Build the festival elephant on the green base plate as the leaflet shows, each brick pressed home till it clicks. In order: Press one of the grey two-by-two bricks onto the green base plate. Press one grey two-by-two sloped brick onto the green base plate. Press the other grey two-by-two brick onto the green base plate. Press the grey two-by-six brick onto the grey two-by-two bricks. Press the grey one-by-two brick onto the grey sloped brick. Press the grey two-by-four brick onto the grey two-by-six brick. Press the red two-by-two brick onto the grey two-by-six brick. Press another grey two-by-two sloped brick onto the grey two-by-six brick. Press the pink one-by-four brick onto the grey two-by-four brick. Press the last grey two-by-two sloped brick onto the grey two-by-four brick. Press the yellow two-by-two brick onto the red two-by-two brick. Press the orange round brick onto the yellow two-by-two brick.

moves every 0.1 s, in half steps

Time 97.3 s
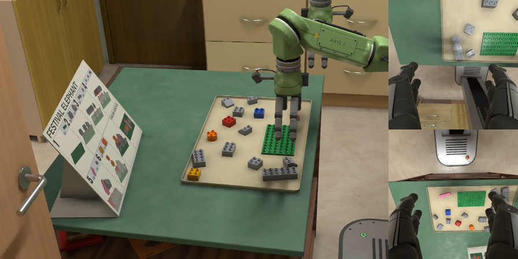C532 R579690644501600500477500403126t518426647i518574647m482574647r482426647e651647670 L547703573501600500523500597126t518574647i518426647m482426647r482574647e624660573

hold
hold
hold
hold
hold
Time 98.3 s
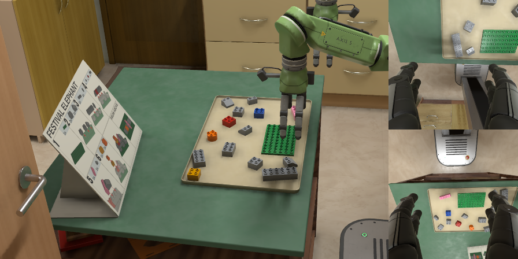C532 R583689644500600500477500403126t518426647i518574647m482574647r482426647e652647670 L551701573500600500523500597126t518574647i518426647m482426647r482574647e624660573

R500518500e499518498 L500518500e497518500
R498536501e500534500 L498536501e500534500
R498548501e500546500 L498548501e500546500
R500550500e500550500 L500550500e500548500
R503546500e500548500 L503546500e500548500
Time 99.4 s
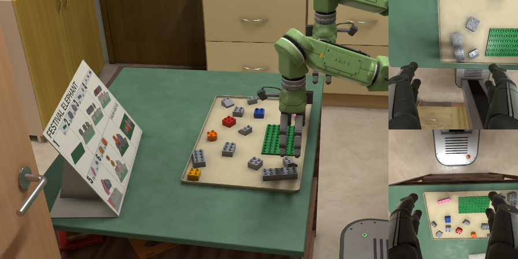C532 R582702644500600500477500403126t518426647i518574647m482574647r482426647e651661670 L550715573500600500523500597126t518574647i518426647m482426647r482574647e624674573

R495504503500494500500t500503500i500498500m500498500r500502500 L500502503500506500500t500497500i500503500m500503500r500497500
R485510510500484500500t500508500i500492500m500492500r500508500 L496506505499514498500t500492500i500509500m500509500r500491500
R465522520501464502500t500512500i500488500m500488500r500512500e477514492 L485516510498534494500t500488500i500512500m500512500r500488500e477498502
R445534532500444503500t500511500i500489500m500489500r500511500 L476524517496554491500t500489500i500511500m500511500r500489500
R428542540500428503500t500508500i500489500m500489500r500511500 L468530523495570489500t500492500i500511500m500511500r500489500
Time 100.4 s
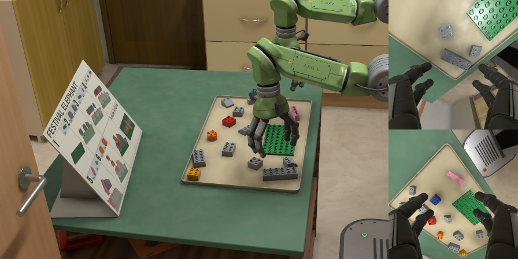C532 R554718659499600498567499426084t518447647i518547647m482547647r482453647e631664667 L538727581507599485592500540084t518553647i518454647m482454647r482546647e608678576

R418542547498416504500t500509500i500496500m500496500r500504500 L469530525487580499500t500491500i500505500m500505500r500495500
R418542547498416504500t500509500i500495500m500495500r500505500 L469530525486580501500t500491500i500505500m500505500r500495500
R418544547498416504500t500509500i500496500m500496500r500504500 L470532527487580502500t500491500i500503500m500503500r500497500
R418544547498416504500t500497500i500498500m500498500r500502500 L470532527487580502500t500501500i500505500m500505500r500495500
R418544547497416502500t500506499i500485498m500485498r500515498 L472530523488576504500t500490498i500521496m500521496r500479496
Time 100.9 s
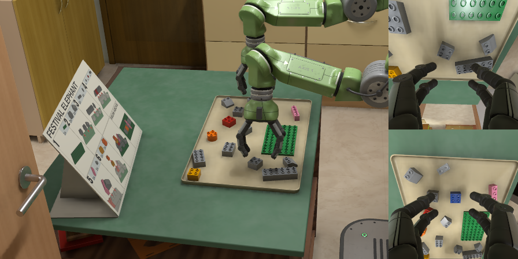C532 R533730671501600495600499491065t518458647i518539647m482539647r482461647e609662670 L529735587492596473596500471063t518541647i518462647m482462647r482538647e607684579

R418542547497418502500t500502500i500499500m500499500r500501500 L474526519490566507500t500497500i500501500m500501500r500499500
R423542543497422502500i500501500m500501500r500499500 L485520513495546506500t500487499i500512498m500512498r500488498
R432536536498430504500t500502500e409476521 L493512507497526502500t500501500i500490501m500490501r500510501e509502499
R454526525500452503500 L500504503498512501500
R475514513500472503500
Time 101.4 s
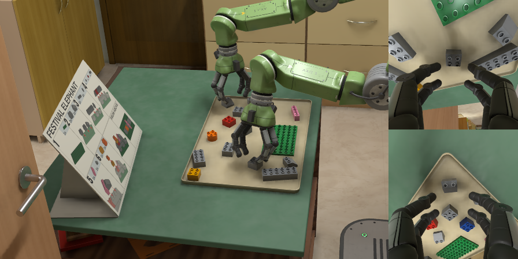C532 R515740681505600494586499551060t518462647i518537647m482537647r482463647e585655676 L524740591480594473579499439053t518536646i518467646m482467646r482533646e609686579

R491504504
hold
R503498500501500502500
hold
Re504508499 L500502500t500498500i500503500m500503500r500497500e497510502
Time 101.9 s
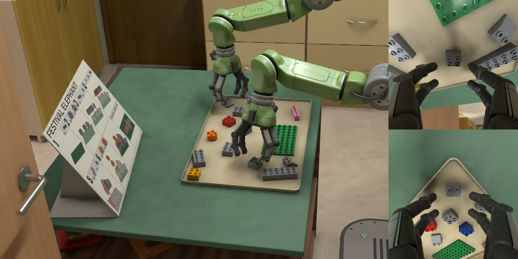C532 R513741681504600494583500555060t518462647i518538647m482538647r482462647e583653676 L525740591479594473579500439059t518537646i518463646m482463646r482537646e610686579

L500516500t500492500i500508500m500508500r500492500
L500528500t500489500i500512500m500512500r500488500
L502528499t500489500i500512500m500512500r500488500
L502520499t500489500i500512500m500512500r500488500
L503508500501500502500t500489500i500511500m500511500r500489500
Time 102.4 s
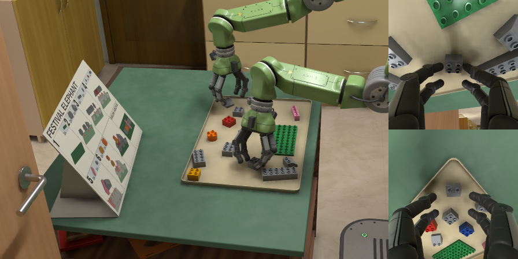C532 R513741681504600494583500555060t518462647i518538647m482538647r482462647e584654676 L524745590479594473579500439033t518525646i518476646m482476646r482524646e609687579

Lt500489500i500510500m500510500r500490500
L506494505500506500500t500494498i500511497m500509497r500491497
L510488515500514500500t500484492i500527487m500522489r500478489
L523472532500534500500t500474485i500541475m500533479r500467479
L535460549500554500500t500472485m500528482r500472482
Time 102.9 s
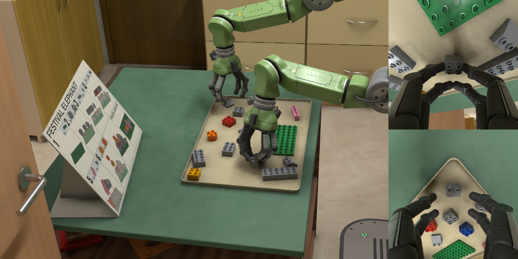C532 R513741681504600494583500555060t518462647i518538647m482538647r482462647e584654676 L526743594476594476572500430025t518521646i518480646m482495640r482505640e612688578

L545462563500568500500t500469485i500541477m500524486r500476486
L549472571500574500500
L548488574500578500500
L547502572500578500500m500524485r500476485
L543516567500574500500
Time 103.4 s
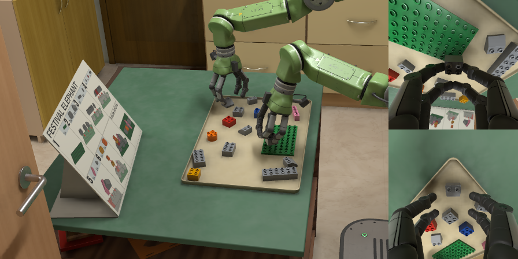C532 R513741681504600494583500555060t518462647i518538647m482538647r482462647e583654676 L538737612466594495515500401025t518521646i518480646m482495641r482505641e623689574

L539524558502564499500
L529522541502544499500
L516514523503526500500
L509506509
hold
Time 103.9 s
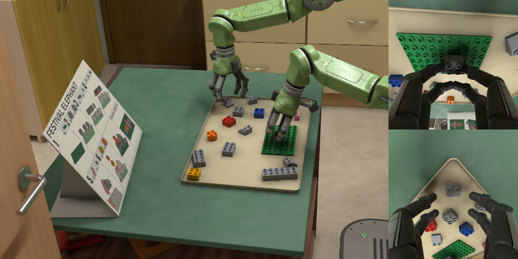C532 R513741681504600494583500555060t518462647i518538647m482538647r482462647e583654676 L544742622466594508479500402025t518521646i518480646m482495641r482505641e627689572

L502498499500500500500
L500498500
hold
L500502500
L500504500497500500500
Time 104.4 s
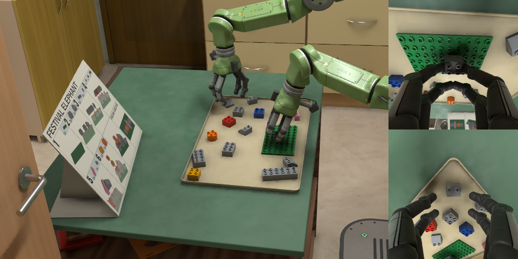C532 R513741681504600494583500555060t518462647i518538647m482538647r482462647e583654676 L543742622466594507479500402025t518521646i518480646m482495641r482505641e627689572

L500506500
L501508502
L503512500
L502518499
L502526499
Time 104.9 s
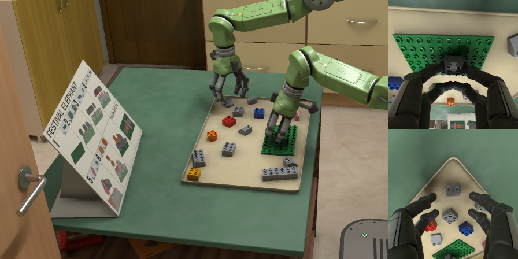C532 R513741681504600494583500555060t518462647i518538647m482538647r482462647e583654676 L543743622466594506479499402024t518520645i518480646m482495641r482505641e626689573

L503534498
L503534498500500500500
hold
hold
L503516498
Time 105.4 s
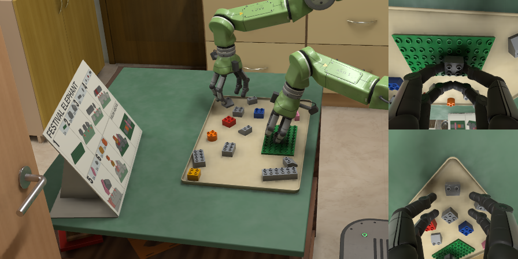C532 R514741681504600494583500555060t518462647i518538647m482538647r482462647e583654676 L543744622466594506479499402024t518521645i518480645m482495641r482505641e626689573

L503502498
L502498499
L502496499
hold
L504496499
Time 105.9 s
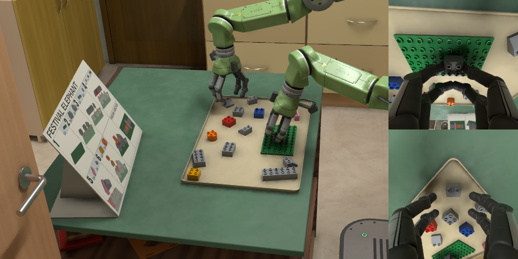C532 R513741681504600494583500555060t518462647i518538647m482538647r482462647e583654676 L543743622467594506479499402025t518521645i518480646m482495641r482505641e626689572

hold
hold
L502496499502500503500i500542476
L502494499503500505500
L502498499
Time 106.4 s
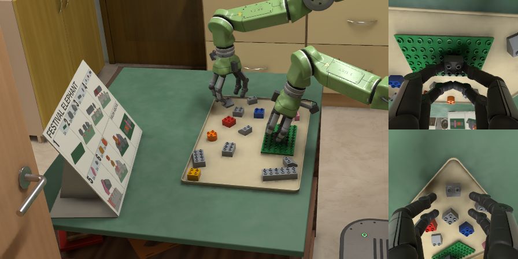C532 R513741681504600494583500555060t518462647i518538647m482538647r482462647e583654676 L543742622465593508479500402025t518520645i518480646m482495641r482505641e628689571

L502504499
L502510499
L503516500
L503522500
L503530500
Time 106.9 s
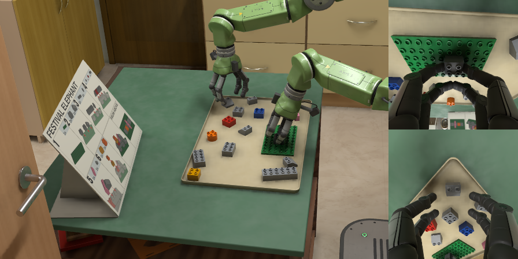C532 R513741681504600494583500555060t518462647i518538647m482538647r482462647e583654676 L543744622464593508479500402024t518521645i518480645m482495641r482505641e628689571

L502526499500500500500
hold
hold
R498516504t500503500i500497500m500497500r500503500 L502512499t500477490i500533485m500519489r500481489
R499528506t500508500i500491500m500491500r500509500 L503502498t500492498i500512497m500507497r500493497
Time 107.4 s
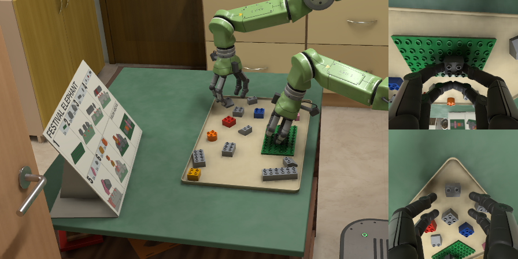C532 R513743682504600494583500555057t518463647i518537647m482537647r482463647e583654676 L543744622464593508479500402025t518521645i518480645m482495641r482505641e627689572

R501528504t500512500i500488500m500488500r500512500 L502500499t500501500i500500501m500499500r500501500
R501516502t500512500i500488500m500488500r500512500 L502498499t500501500i500499500
R502506499t500512500i500487500m500487500r500513500 Lt500502500i500499500m500499500r500501500
R503500498t500512500i500487500m500487500r500513500 L503496500t500502500i500499500m500498500r500502500
R505490497t500504499i500494498m500494498r500506498 L502486499t500505500i500495500m500492501r500508501
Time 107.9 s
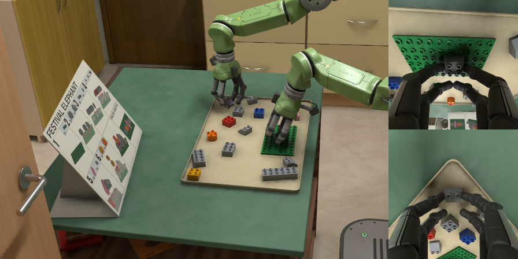C532 R513746682504600494583500555028t518479648i518523648m482518647r482482647e581654677 L543744622464593508479500402031t518524646i518477646m482492642r482508642e628689571

R507476493t500514494i500479491m500481492r500519492 L501474494500500500500t500512501i500487500m500479504r500521504
R513446473501508502500t500524487i500464480m500470482r500530482 L491458477499498496500t500515500i500485500m500474504r500526504
R521422448501516502500t500530484i500459476m500467479r500533479 L481446457499494491500t500510500i500489500m500478503r500522503
R537420414500526500500t500529485i500460477m500477486r500523486 L467454430497490485500t500504500r500514501
R547436390499532498500t500530485i500458476m500476486r500524486 L456474411496488481500m500493501r500507501
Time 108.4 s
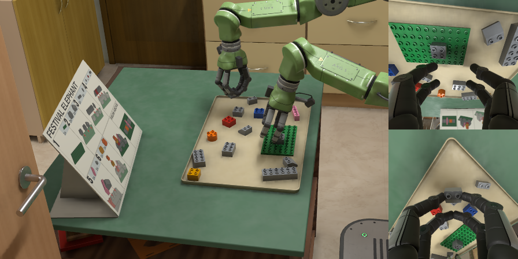C532 R518731669502600494590501544025t518480646i518521646m482505640r482495640e592657672 L538733611471596505484501401059t518538646i518463646m482465646r482535646e625688573

R552464377499536498500 L449492401495488476500
R549486373499538498500i500457476e529512472 L448498400495486476500e432496515
R549500373499538498500e542530455 L448498400495486476500e456498507
R549500373499538498500e523524474 L449498399496486478500e420488498
R552500374499538498500 L454498405496488478500
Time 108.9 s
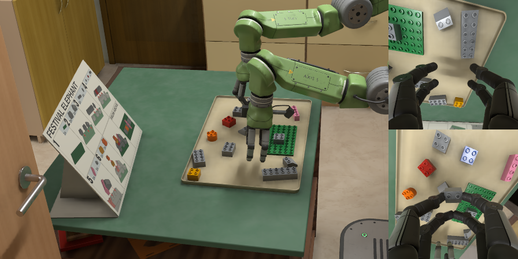C532 R531728638501600493599500512025t518480646i518521646m482505641r482495641e605663660 L526733585491600501495501400059t518538646i518463646m482463647r482538647e609686575

R552500374499538498500 L459498416498488480500
R552514377500536500500 L474498443498492487500
R549528383498536501500 L485498469498496494500
R542554404497530500500 L496498491499498498500
R531568431497522500500 L502498499
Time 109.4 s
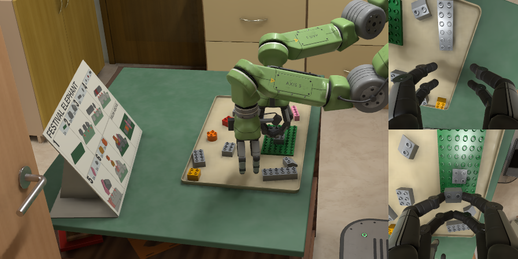C532 R542736609499600494598500482025t518480646i518521646m482505641r482495641e611668650 L521733574500600501500501400059t518538646i518463646m482463647r482538647e597682573

R518560463497512500500
R508538487
R502516499498502501500
hold
hold
hold
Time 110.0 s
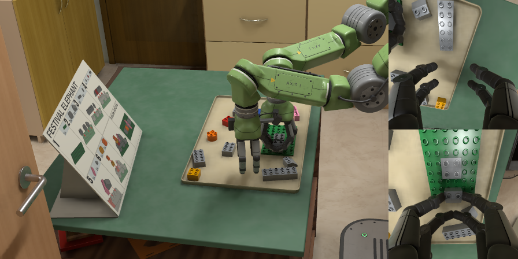C532 R544743605499600493598500478025t518480646i518521646m482505641r482495641e611671647 L521733575500600500501500400059t518538646i518463646m482463647r482538647e597682573

hold
hold
R502498503 L502496503
hold
R502498503
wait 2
R501500504500498500500
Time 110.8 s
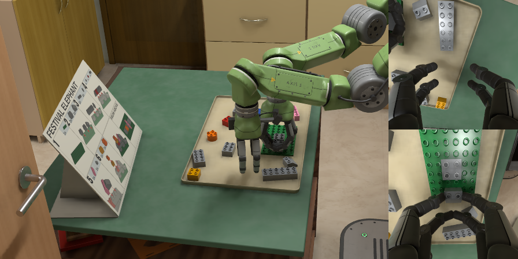C532 R544743606499600493598500478025t518480646i518521646m482505641r482495641e611671648 L521733575500600500501500400059t518538646i518463646m482463647r482538647e597682573

R499502506
R501502504
hold
R503502500
R503506500
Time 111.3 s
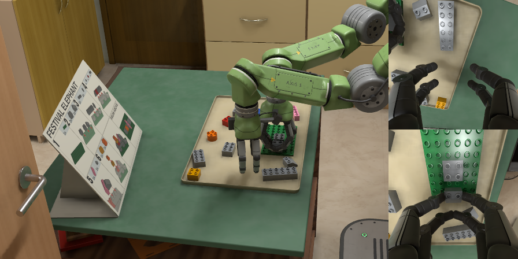C532 R543744606499600493598500479025t518480646i518521646m482505641r482495641e611671648 L521733575500600500501500400059t518538646i518463646m482463647r482538647e597682573

R503512500
R502518503499500498500
R502524503
R502530503
R504528502
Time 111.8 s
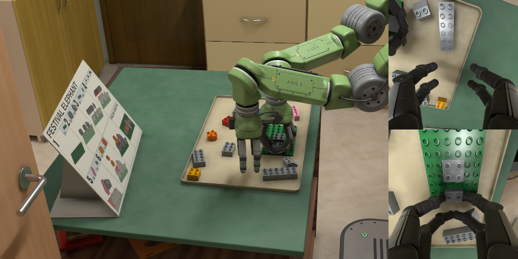C532 R543745606499600493598500479025t519482645i518522646m482505641r482495641e610671647 L521733575500600500501500400059t518538646i518463646m482463647r482538647e597682573

hold
hold
R505514504t500522491i500465485m500481490r500519490
R505502504t500508498i500487497m500493497r500507497
R504500502t500499500i500500501m500501500r500499500
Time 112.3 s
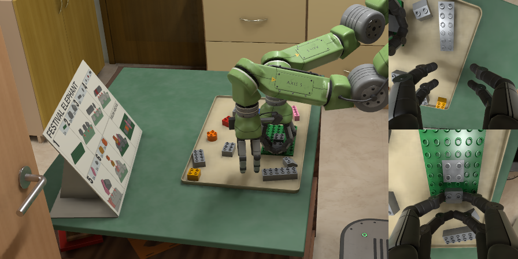C532 R543745606500600493598499479025t519481645i518522646m482505641r482495641e610671647 L521733575500600500501500400059t518538646i518463646m482463647r482538647e597682573

R504500502498500501500i500501500
R506498501t500499499i500501499m500501499r500499499
R504496502t500498500i500501500m500502500r500498500 L506498501
R502486503t500495500i500505500m500508501r500492501 L510502503
R500476507500496500500t500486501i500512500m500520504r500480504 L519506506
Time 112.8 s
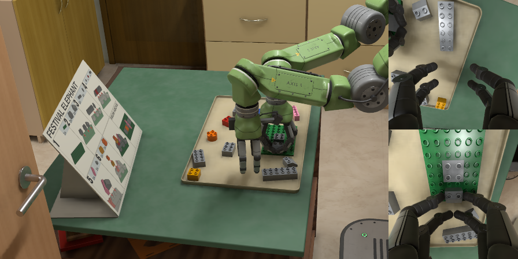C532 R543744606499600493598499479032t519477645i518526646m482509642r482491642e611671648 L521733575500600500501500400059t518538646i518463646m482463647r482538647e598683573

R494460529500480500500t500483501i500514500m500526504r500474504 L543514511
R485450558500460500500t500488501i500510500m500522504r500478504 L567524514
R472458591500438500500t500496500i500504500m500514502r500486502 L579530517
R465480616500422500500r500493501 L577528518
R460494630500412500500m500503500 L557520514499500498500
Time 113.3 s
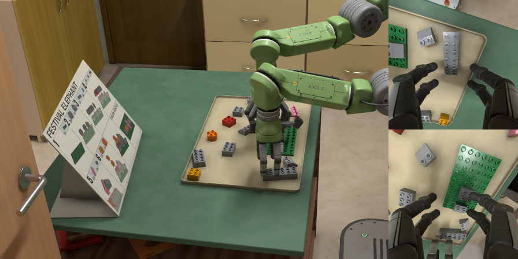C532 R538735623502600493598499519059t519463646i518538646m482536647r482464647e609667654 L537739578499600500501500400059t518538646i518463646m482463647r482538647e613687573

R457498632500408500500 L530512508
R457500632501406502500m500501500 L511506502
R457502629501408502500
R463510623501414502500t500499500 L503498500
R468518607501424502500
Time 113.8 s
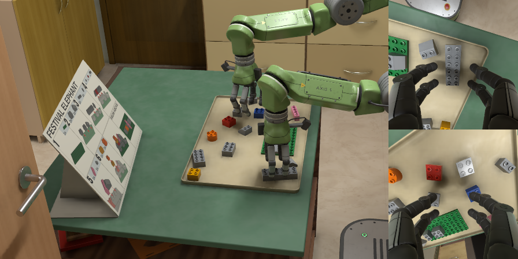C532 R527736656506600496555500584059t519463646i518538646m482537646r482463647e599661665 L540741579500600500501500400059t518538646i518463646m482463647r482538647e617687573

R480522576501446502500
R489518540501468502500
R496510515
L502500499
hold
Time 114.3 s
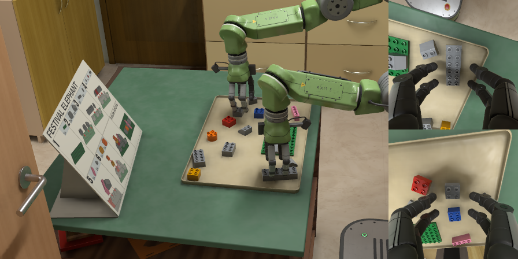C532 R523740667507600498530500595060t519462646i518538646m482537647r482463647e594660669 L540741579500600500501500400059t518538646i518463646m482463647r482538647e617687573

hold
R503500500
hold
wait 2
R503500498
hold
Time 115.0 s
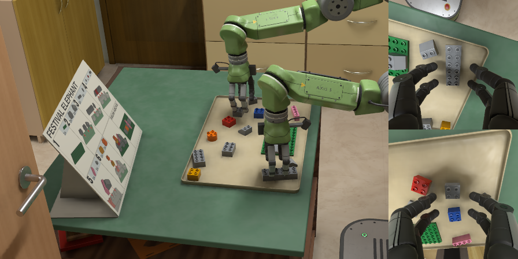C532 R523740667507600498531500595060t519462646i518538646m482537647r482463647e594660669 L540741579500600500501500400059t518538646i518463646m482463647r482538647e617687573

hold
hold
R501514502t500505500i500495500m500494500r500506500
R501528502t500511500i500489500m500489500r500511500
R503530500t500512500i500488500m500488500r500512500
R501518502t500511500i500488500m500488500r500512500
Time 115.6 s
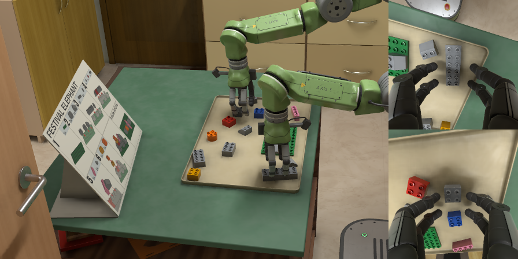C532 R523745667507600498531500595043t519471646i518530647m482529647r482471647e593661668 L540741579500600500501500400059t518538646i518463646m482463647r482538647e617687573

R503508500t500511500i500488500m500488500r500512500
R503500500t500511500i500488500m500488500r500512500
R503490500t500502500i500496499m500496499r500505499
R506480495500498500500t500512495i500480492m500483492r500517492
R520460480t500522489i500465481m500471483r500529483
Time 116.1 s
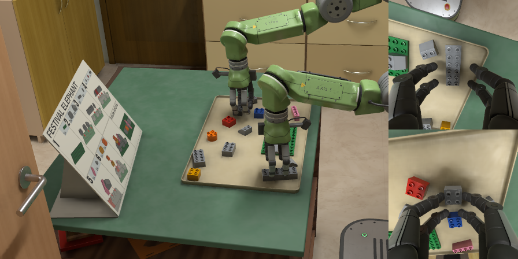C532 R523744667507600498530500595027t519478647i518522647m482515645r482486645e594661668 L540741579500600500501500400059t518538646i518463646m482463647r482538647e617687573

R538446463500496500500t500529485i500460477m500466479r500533479
R562452443500494500500m500477486r500523486
R580468426502494499500t500531485i500458477m500475485r500525485
R589488414500492497500t500530485
R587502413499492498500
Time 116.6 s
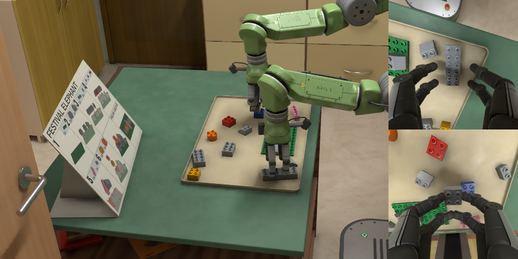C532 R539735652506600499526499597025t519480646i518521646m482505641r482495641e611664663 L541741579500600500501500400059t518538646i518463646m482463647r482538647e617687573

R582524419499492498500
R575538429499494498500
R552536453499496498500
R530524473
R512512489
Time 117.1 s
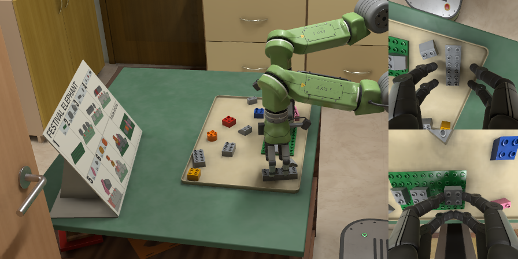C532 R554742637507600499521499598025t519480646i518521646m482505641r482495641e623669660 L540741579500600500501500400059t518538646i518463646m482463647r482538647e617687573

R505504497
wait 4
R501498502
hold
hold
hold
R502502499
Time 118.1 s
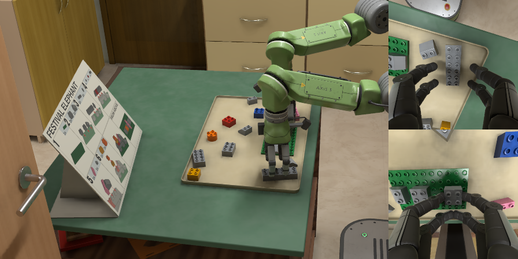C532 R554743636507600499521500598025t519480646i518521646m482505641r482495641e623669660 L540741579500600500501500400059t518538646i518463646m482463647r482538647e617687573

R502504499499498498500
R503506500
R503508500
R503514500
R503516500
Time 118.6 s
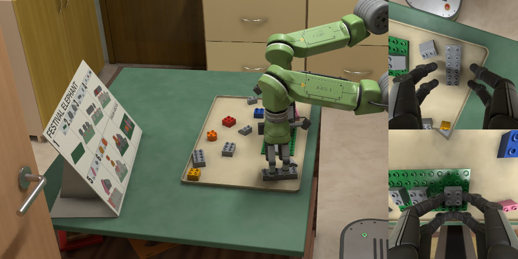C532 R554744636507600498520500598025t519480645i518521646m482505641r482495641e622669660 L541741579500600500501500400059t518538646i518463646m482463647r482538647e617687573

R504524502
R506528501500500500500
R504526502
hold
hold
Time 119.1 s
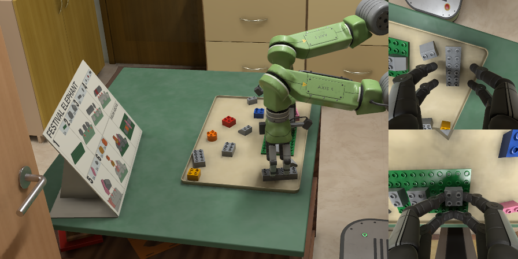C532 R554746636505600499521500598025t518481645i518522646m482505641r482495641e623670660 L541741579500600500501500400059t518538646i518463646m482463647r482538647e617687573

hold
R504512502t500515494i500476491m500487493r500514493e496492501 L496516501t500494500i500505500m500506500r500494500
R504502502t500499500i500499500m500499500r500501500e496488501 L496530501500498500500t500489500i500511500m500511500r500489500
R502500503i500501500m500501500r500499500e497492500 L498532501t500488500i500512500m500512500r500488500
R504498502t500499500i500501500m500501500r500499500e498500501 L501522502t500488500i500512500m500512500r500488500
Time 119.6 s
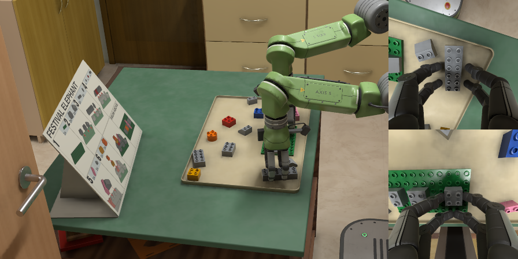C532 R554745636507600499520500598029t518479645i518523646m482507642r482493642e622669660 L540746579501600500502500400039t518527647i518472646m482473647r482528647e617688573

R504496502t500499500i500501500m500501499r500499499 L503508500t500488500i500512500m500512500r500488500
R504494502t500498500i500502500m500502500r500498500 L503498500t500488500i500511500m500512500r500488500
R502488503t500490500i500508500m500516502r500484502 L504486502t500495498i500507498m500508497r500492497
R499478506500504500500t500483501i500513500m500524504r500476504 L503474505500496500500t500485493i500524489m500524489r500477489
R489458525500518500500i500512500m500525504r500475504 L506452523500482500500t500475486i500539478m500539478r500463479
